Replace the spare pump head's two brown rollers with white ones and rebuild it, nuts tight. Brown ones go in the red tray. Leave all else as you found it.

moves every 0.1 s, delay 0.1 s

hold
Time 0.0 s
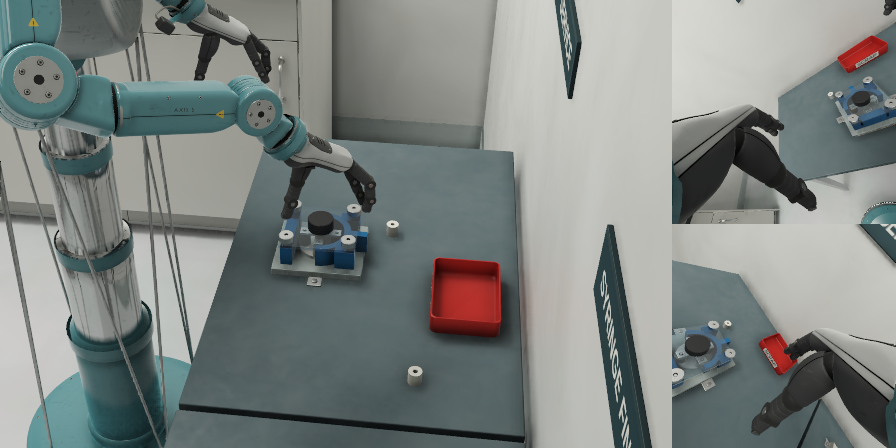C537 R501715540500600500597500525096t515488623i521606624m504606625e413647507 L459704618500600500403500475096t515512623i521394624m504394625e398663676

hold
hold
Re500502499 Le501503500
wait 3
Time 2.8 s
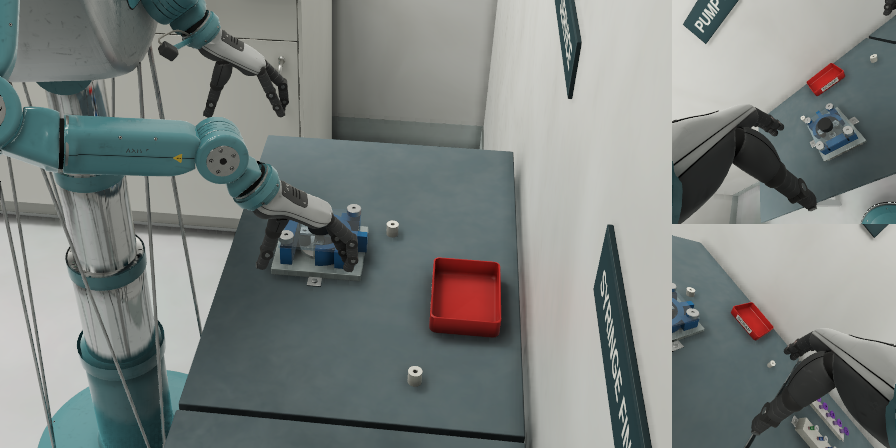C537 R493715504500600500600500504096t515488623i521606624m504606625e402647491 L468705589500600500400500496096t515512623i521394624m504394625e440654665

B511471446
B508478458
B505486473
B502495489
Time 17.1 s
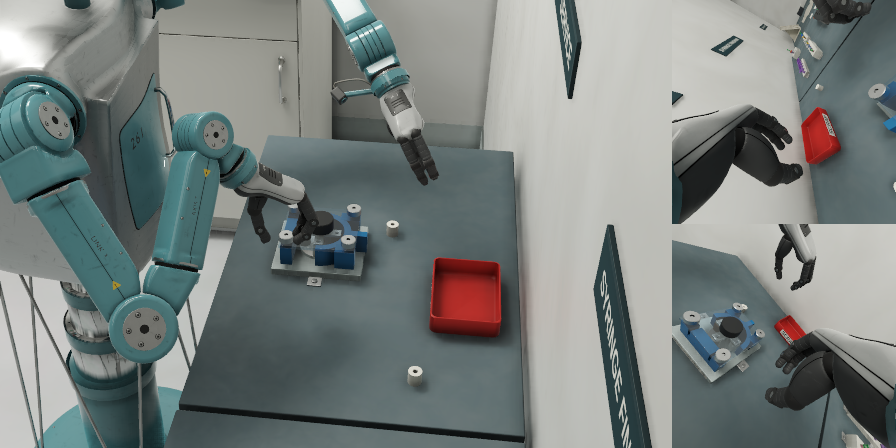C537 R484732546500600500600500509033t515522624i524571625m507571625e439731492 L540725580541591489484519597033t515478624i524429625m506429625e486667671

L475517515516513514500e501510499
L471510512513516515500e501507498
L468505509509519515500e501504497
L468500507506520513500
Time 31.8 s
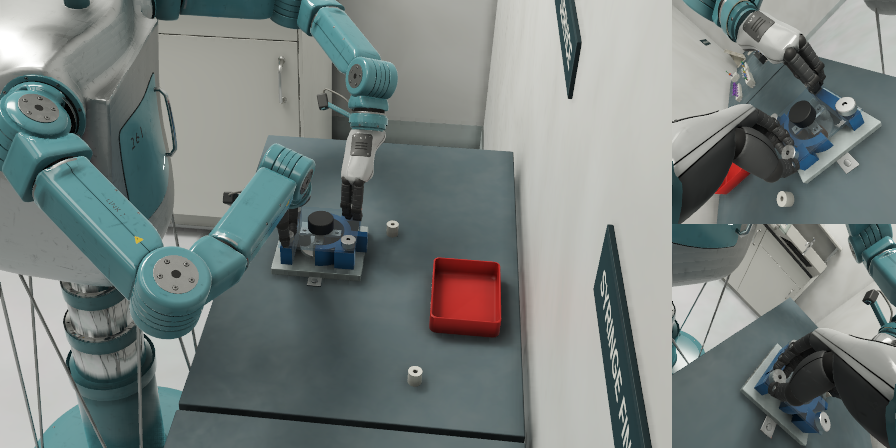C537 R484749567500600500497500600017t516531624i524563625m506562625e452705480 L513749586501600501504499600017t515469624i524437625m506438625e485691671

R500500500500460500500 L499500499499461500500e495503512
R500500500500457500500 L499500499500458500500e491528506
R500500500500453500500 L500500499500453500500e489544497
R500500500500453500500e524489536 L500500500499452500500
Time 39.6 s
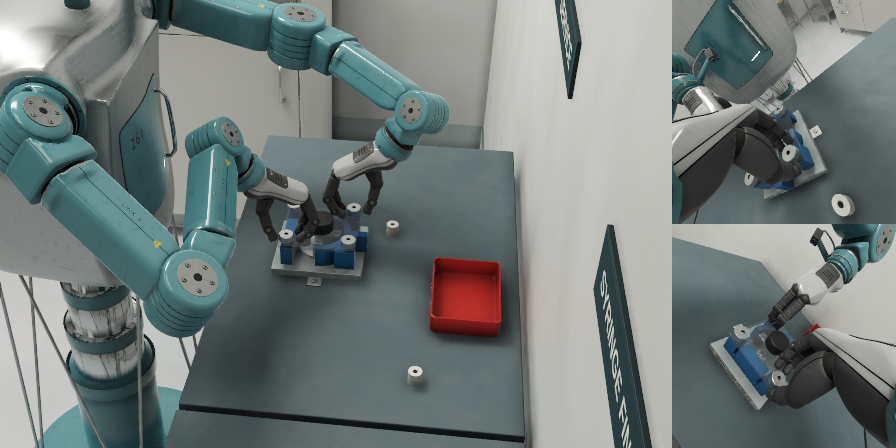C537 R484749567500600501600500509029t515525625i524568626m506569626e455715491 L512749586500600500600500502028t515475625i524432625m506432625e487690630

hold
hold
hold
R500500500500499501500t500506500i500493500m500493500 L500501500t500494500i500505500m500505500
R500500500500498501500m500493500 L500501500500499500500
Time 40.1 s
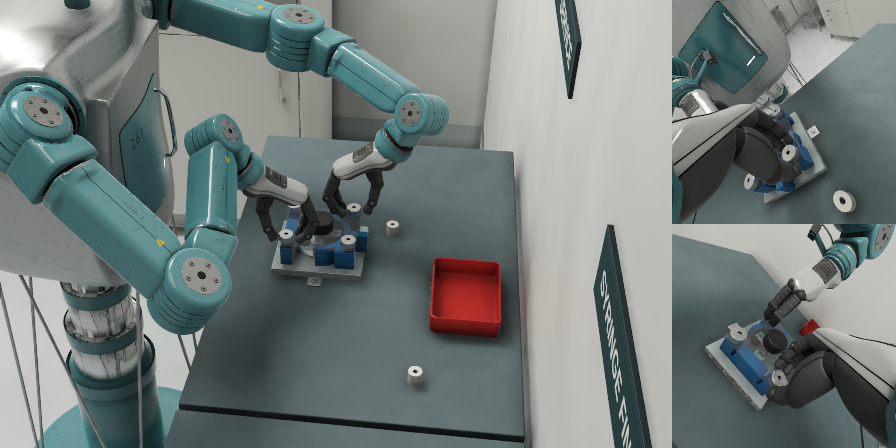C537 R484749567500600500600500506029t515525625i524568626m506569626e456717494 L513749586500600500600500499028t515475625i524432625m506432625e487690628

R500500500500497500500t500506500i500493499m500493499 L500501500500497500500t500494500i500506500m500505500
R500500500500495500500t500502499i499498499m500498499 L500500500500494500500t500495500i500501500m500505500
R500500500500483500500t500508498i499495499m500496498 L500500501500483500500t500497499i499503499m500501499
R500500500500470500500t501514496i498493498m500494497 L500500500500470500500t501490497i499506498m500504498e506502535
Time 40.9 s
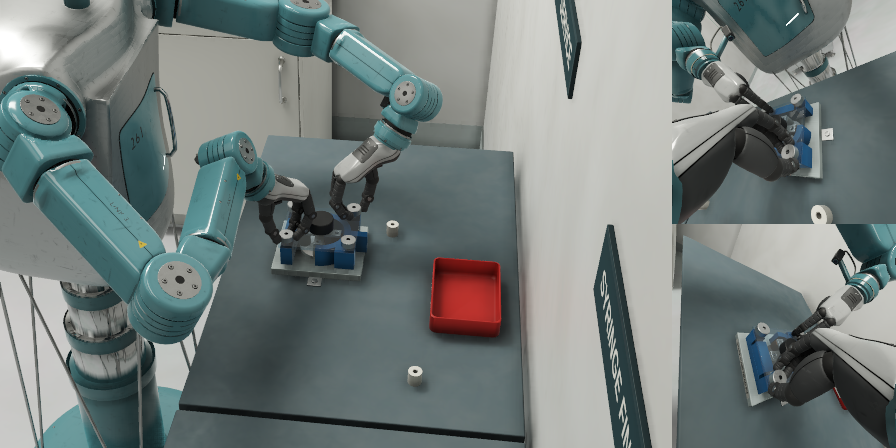C537 R484749567499600499577501564017t516530624i524562625m506562625e451707480 L513749586501600501582499558017t515469624i525436626m506437625e489692648

R500499499501451500500 L500500500499451500500
R501500499500452500500 L500499500499452500500t503484495
R501500500500453500500 L500499500499453500500
R501500500500457500500 L500500499499456500500e495484523
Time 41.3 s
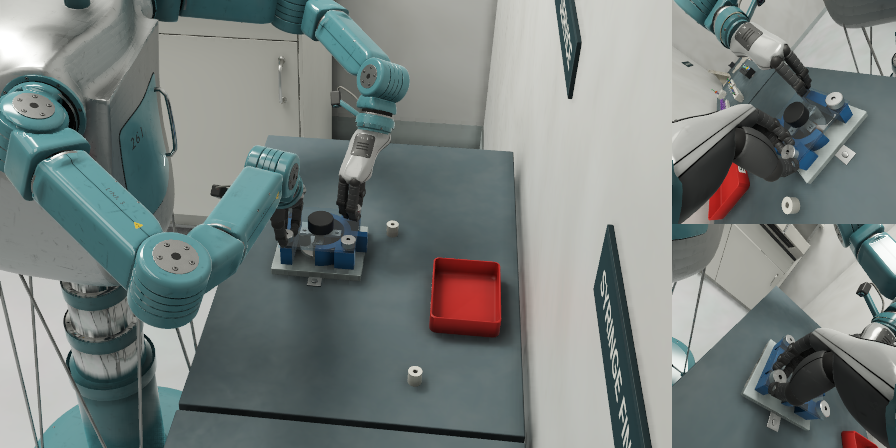C537 R484749567500600499516501599016t515531624i525562626m506562625e454697478 L513749586501600501523499597016t515469624i525437625m506438625e485691669

R501500500500460500500 L499500499499460501500e496492515
R501500500500459500500 L498500499500460501500e493515510
R500500500500455500500 L499500498500456500500e490538502
R500500500500452500500 L500500499499452500500e491542493
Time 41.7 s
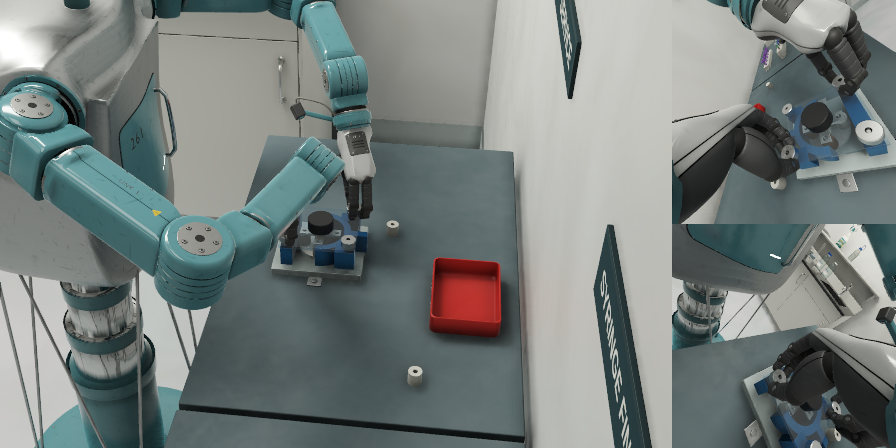C537 R484749567500600500456500590016t516531624i525562626m506562625e461697487 L512749586500600501463499593016t514469624i524437625m506438625e483690677

R500500500499454500500 L500499499499454500500
R500500500499461500500 L500499499500460500500
R500500500499476500500 L501499499500475500500
R500500500499490500500 L501499499500490500500
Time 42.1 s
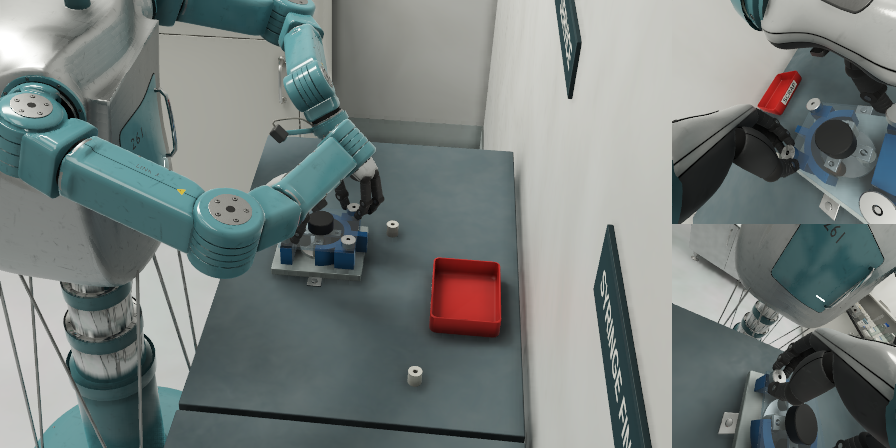C537 R484749567500600501411499546016t516531624i525562626m506562625e469696501 L512749586500600500415500553016t514469624i524438625m506438625e481703672

hold
Lt504483495
hold
Rt500509497i498494498m500496498 Lt502491498i499504499m500504499
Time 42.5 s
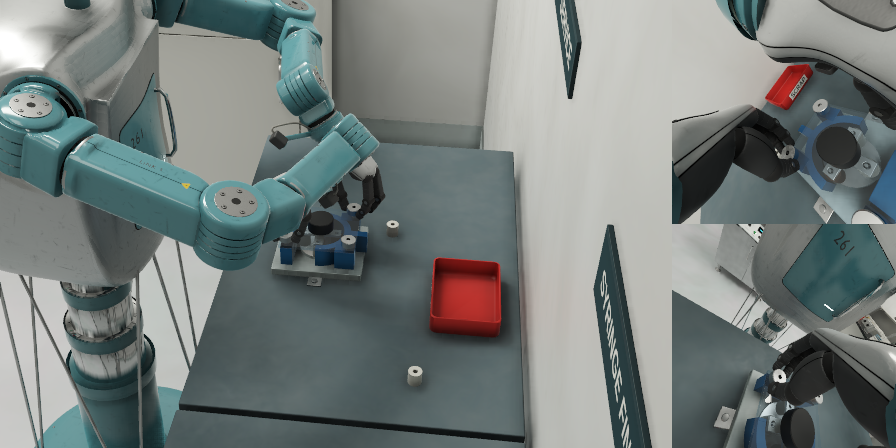C537 R484749567500600500408500538016t516531624i525562626m506562625e470696504 L512749586500600500411500545016t514469624i524438625m506438625e481704671

R500500500500501500500t500501500i500499500m500499500 Lt500499500i500501500m500501500
R500500499500508500500t500499500i500501500m500501500 L500500499500508500500t500501500i500499500m500499500
R500500499500521500500t500499500i500502500m500502500 L500500499501521500500t500501500i500498500m500498500
R500500499500534500500t500498500i500502500m500502500 L500501500501534500500t500501500i500497500m500497500
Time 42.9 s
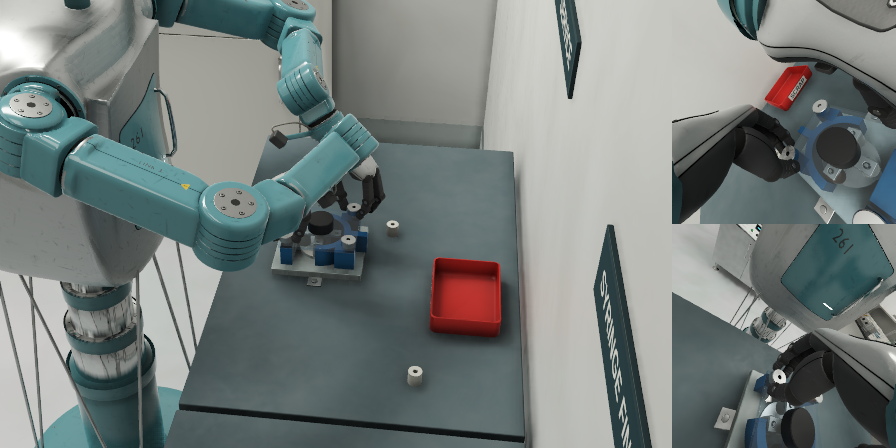C537 R484749567500600500410500543019t516529625i525563626m506563626e469696502 L512749586501600500413501549019t514472625i524437625m506437625e481704672

R500500499500543500500t500498500i500503500m500502500e482501465 L500501500501543501500t500502500i500497500m500497500e502477515
R500500500500546500500t500496500i500505500m500504500 L500501500500547501500t500503500m500497500e508461508
R500500500500544500500t500498500 L502500501500545501500t500503499e509465500
R500500500501542500500i499502500 L503499501500541500500i500499500m500498500
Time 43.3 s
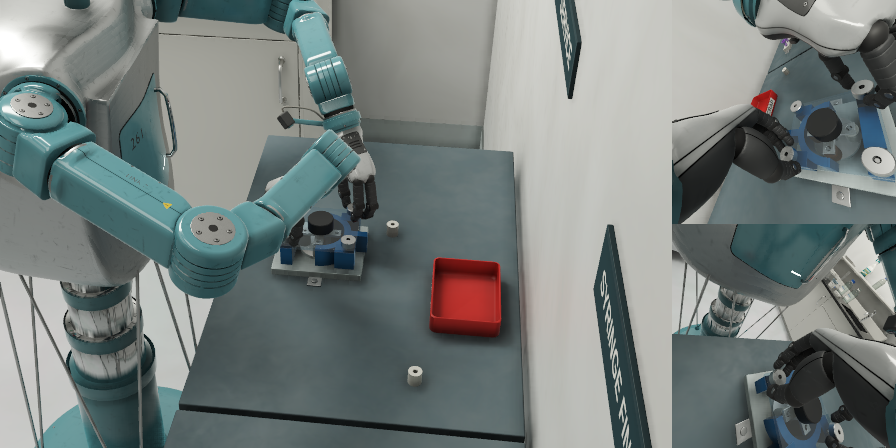C537 R484749567500600499448501585025t516527624i525567626m506566626e463697489 L512749586500600501454499589025t515474625i524434625m506434625e482694677

R499500500501541500500 L501500500499541500500t501500500i500498500
R499500500500543500500 L500500500500543501500e507504478
R499500500500545501500e485505486 L500500500500546501500
R500500500501547501500 L500499499500548500500i499500500
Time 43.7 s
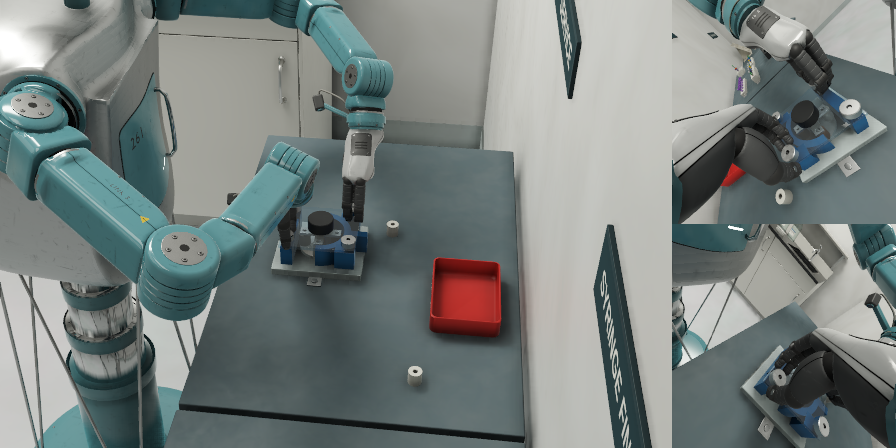C537 R484749567500600499507501600028t515525624i524569626m506569626e455696479 L513749586500600501513499599028t515475624i524432625m506432625e485691671

R500500500501548500500 L499500499500549500500
R501499500500550499500 L500500500500550500500
R501500501500554500500 L500500500500553500500
R501500500500555500500 L500500499500554499500e500491435
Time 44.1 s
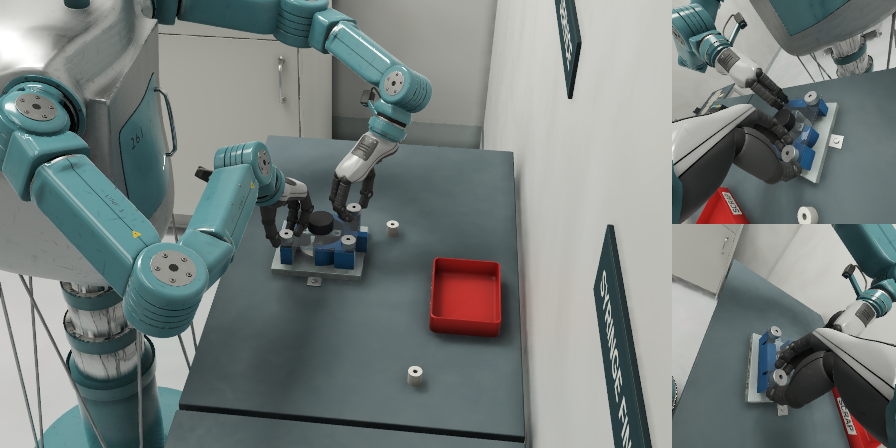C537 R484749567499600499569501572028t515525624i524569626m506569626e452703478 L513749586500600500575500566028t515475625i524432625m506432625e488693652

R501499500500549499500 L500500499501548499500
R501499500499537499500 L501499500501537499500
R500500500499520500500 L501500501501520499500
hold
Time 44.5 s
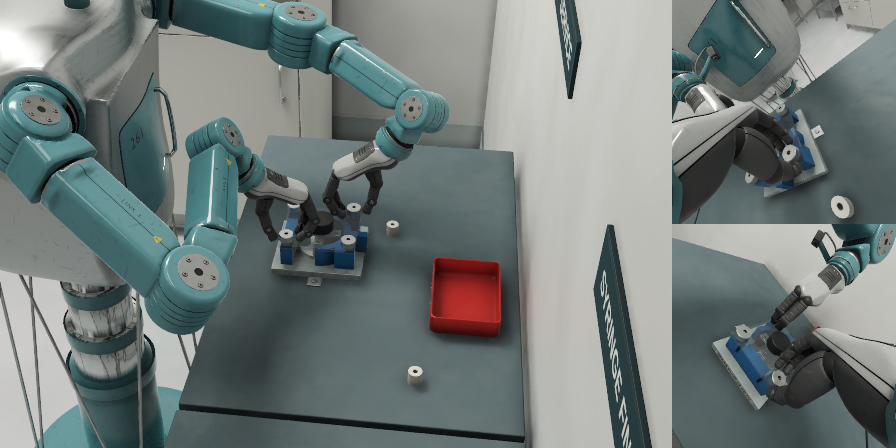C537 R484748567500600500599500512028t515525624i524569626m506569626e456713491 L513749586500600499600501504028t515475625i523432625m506432625e487690629

hold
L500500500
hold
Rt500502500i500497500m500498500 Lt500498500m500501500
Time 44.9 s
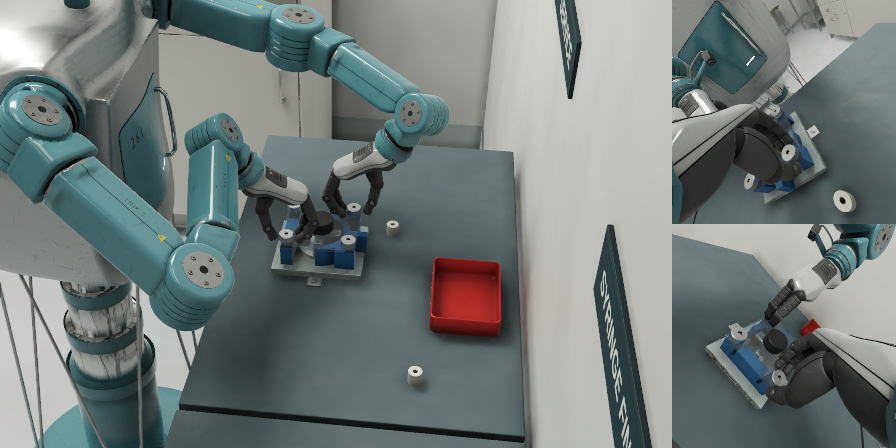C537 R484749567500600500600500506028t515525624i524569626m506569626e457714493 L513749586500600500600500499028t515475625i523432625m506432625e487690627

Rt500506500i500493500m500494500 Lt500494500i500506500m500505500
Ri500493500 L500500501500499500500i500510500
R501500500500498500500t500505500i500493500m500494500 L500500501500498500500t500495500i500504500m500505500
R501500500500496500500t500501499i500497499 L500500500500496500500t500500499i500499500m500505500
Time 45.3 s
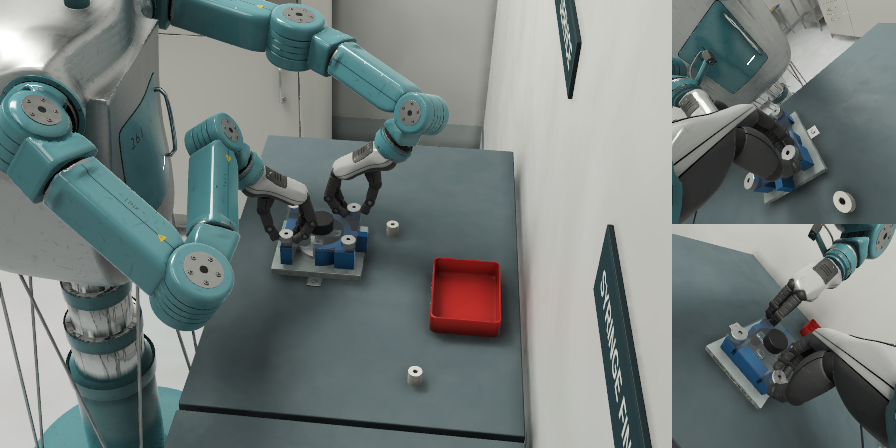C537 R484749567500600500600500507020t516529625i524563626m506564626e457714493 L513749586500600500600500500019t515471625i524437626m506436625e487690628

R500501500500487500500t500508498i499495498m500497498 L501500500500487500500t500495499i500504499m500502499
R500501500500474500500t501515495i498493497m500495497 L501501500500474500500t501489497i499507498m500504498e506502529
R500500500500460500500t501519494i498491497m500494496e489477467 L501501500500460500500t501485496i499510498m500506497
R500500500500449500500m500494497 L500500500500449500500t502485495i498509497m499507497
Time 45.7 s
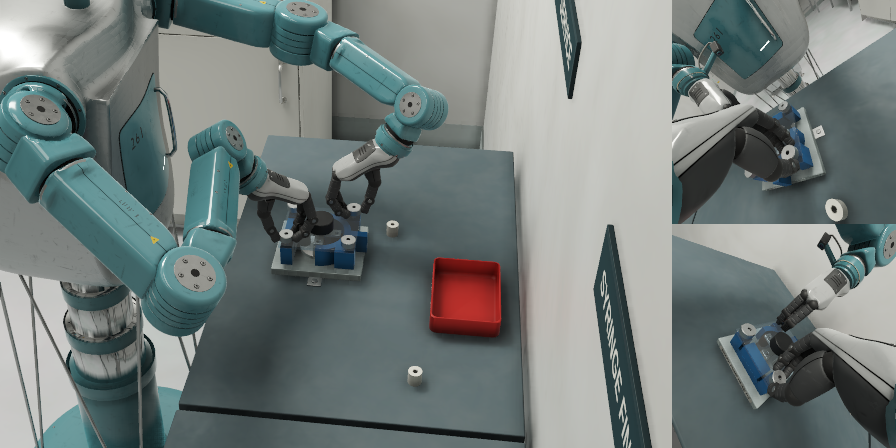C537 R484749567500600499594501534017t516530624i524562626m506562625e455711488 L513749586501600501596499526017t515469624i524437626m507437625e488690634

R500500500501446500500t501516495 L500500500499446500500t502484495i498510497m499508497
R500500500501449500500i499490497e499468483 L500500500499448500500e495503558
R500500500501452500500 L500500500499451500500t503484495
R501500500500453500500 L500500500499453500500t503483495
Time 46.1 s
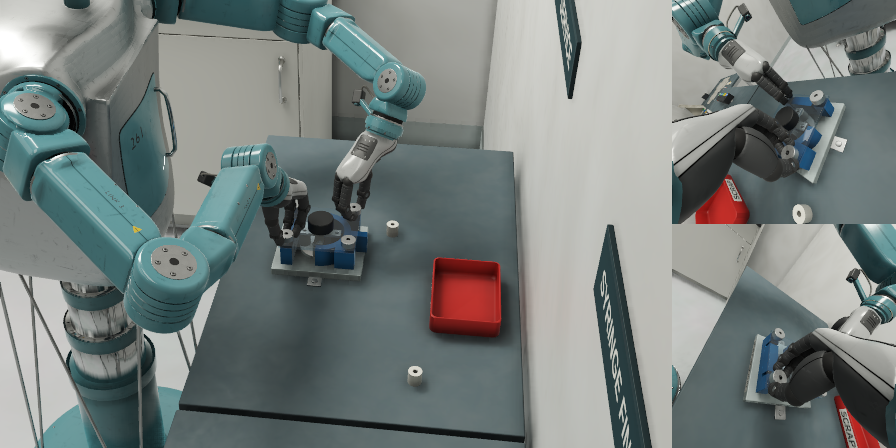C537 R484749567500600499546501589017t516530624i524562626m506562625e452699477 L513749586501600501552499585016t515469624i524437626m506438625e488692659

R501500500500454501500 L500500500499454500500
R501500500500456501500 L500500500499456500500e494485527
R500500500501459500500 L500500500499459500500
R500500500501460500500 L499500499499461501500e495504511
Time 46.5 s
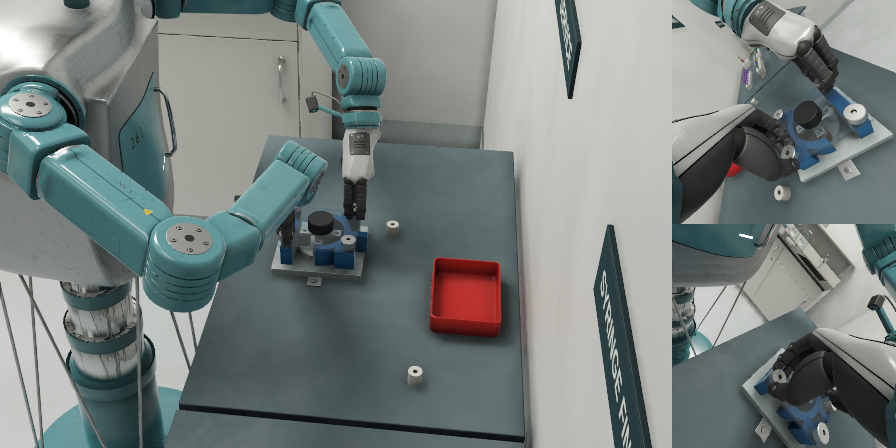C537 R484749567500600499483501598016t516530624i525562626m507562625e458694481 L513749586501600501489499599016t515469624i524438625m506438625e484689674

R500500500500457500500 L499500499500458501500e491531506
R500500500499452500500 L500500499500453500500e489545497
R500500500499453500500 L501500499499452500500
R500500500500458500500 L501500500499456500500
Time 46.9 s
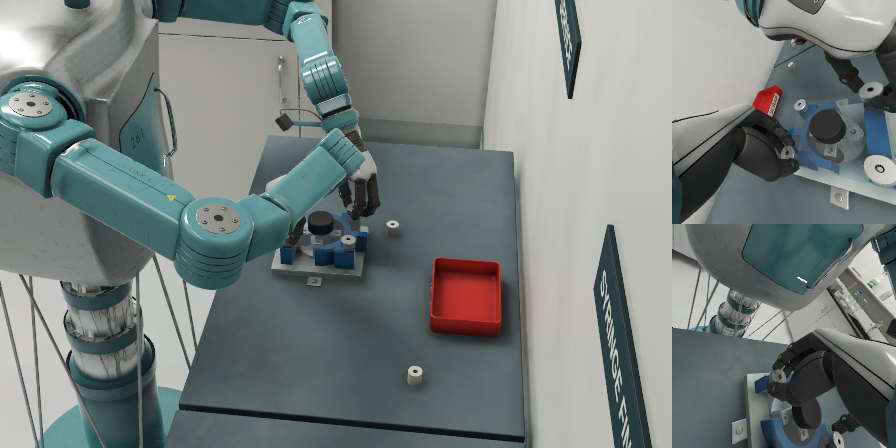C537 R484749567499600500427500568016t516531624i525562626m507562625e465695492 L512749586500600501433499574016t514469624i524438625m506438625e481697676

R500500500500469500500 L501500499500469499500
R500500500499484499500 L501500499500485499500
L501500499500495500500
hold
